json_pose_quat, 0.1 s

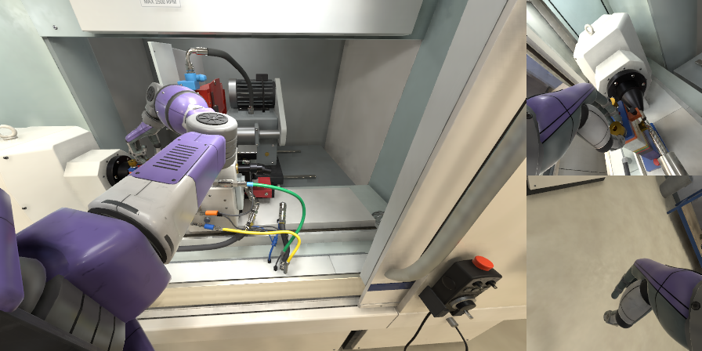R 59 -372 640, -48 4 -88, 68 -62 -39, 13, tips 14 27 125, 15 67 125, 6 44 74, -10 40 66. L 278 704 1187, 0 0 -100, 68 -74 0, 24, tips 15 -27 125, 24 -65 126, 7 -67 126, -10 -41 65. Base. Head 37 31. Camera 74 54 1457, 68 52 -52, 60 -80 0
{"right": {"position": [0.059, -0.372, 0.640], "rotation": [0.124, -0.875, -0.416, 0.213], "gripper": 0.013, "thumb": [0.014, 0.027, 0.125], "index": [0.015, 0.067, 0.125], "middle": [0.006, 0.044, 0.074], "ring": [-0.010, 0.040, 0.066]}, "left": {"position": [0.278, 0.704, 1.187], "rotation": [0.001, -0.932, -0.363, 0.002], "gripper": 0.024, "thumb": [0.015, -0.027, 0.125], "index": [0.024, -0.065, 0.126], "middle": [0.007, -0.067, 0.126], "ring": [-0.010, -0.041, 0.065]}, "base": [0.000, 0.000, 0.000], "head": [0.649, 0.549]}

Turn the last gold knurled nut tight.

{"right": {"position": [0.060, -0.372, 0.640], "thumb": [0.015, 0.028, 0.124], "middle": [0.006, 0.043, 0.074]}, "left": {"rotation": [-0.003, -0.944, -0.330, 0.001], "gripper": 0.006, "thumb": [0.015, -0.032, 0.125], "index": [0.023, -0.057, 0.126], "middle": [0.007, -0.066, 0.126]}}
